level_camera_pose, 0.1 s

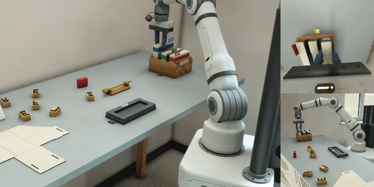R 120 515 1858, 3 100 2, -77 1 64, 29. Camera 643, 2 38 92, 100 -4 0
R530629715503600502423501564029

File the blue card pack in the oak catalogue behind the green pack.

R530630715502600501423501564019
